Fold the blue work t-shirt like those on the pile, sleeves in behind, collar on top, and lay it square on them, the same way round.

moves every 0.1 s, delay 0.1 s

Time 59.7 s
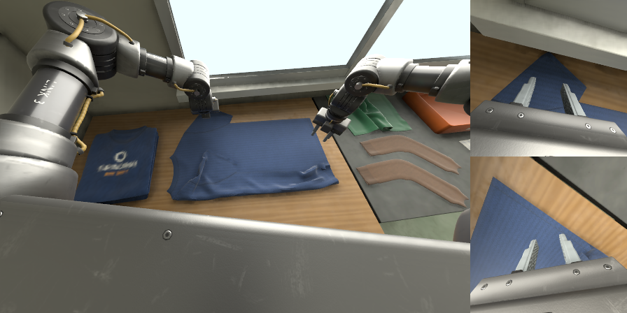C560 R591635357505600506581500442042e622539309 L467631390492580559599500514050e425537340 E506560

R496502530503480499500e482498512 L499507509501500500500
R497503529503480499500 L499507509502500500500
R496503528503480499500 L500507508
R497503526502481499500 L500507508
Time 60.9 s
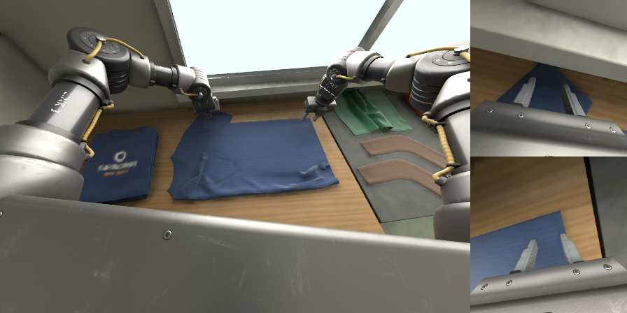C560 R588639385499599514600500503046e603542321 L466639400491578562599500514050e425547340 E506560

R499505510501496500500e491510503 L499506507
R499506508e492510503 L499507507
R500507506501499500500e493510503 L499507506
R500509505500499499500e490511503 L500508506
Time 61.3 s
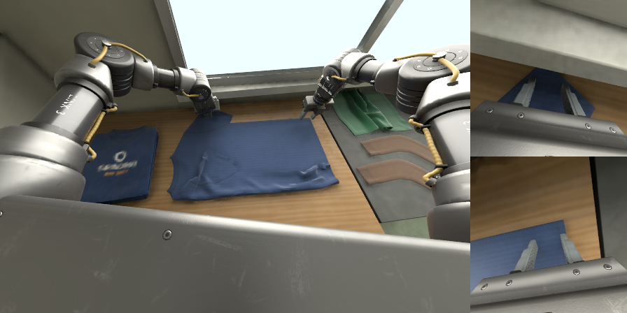C560 R588641389498599515600500508046e599546323 L466642403491578562599500513050e427549340 E506560

R499511505 L500507507501500500500
R499512505 L499509506
R500509505 L499506506
R500508503 L500505504
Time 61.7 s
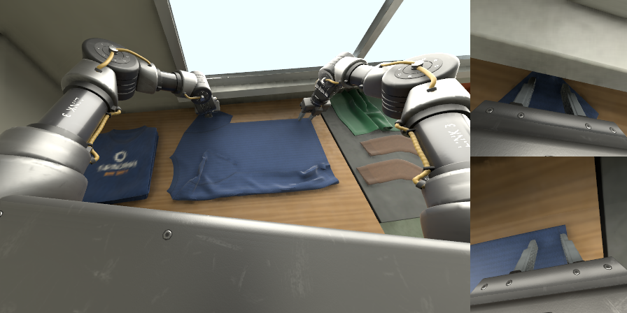C560 R588645391499599515600500509046e594550324 L466645406491578562599500514050e428552340 E506560

R500506501 L500503502
L500501501
hold
hold
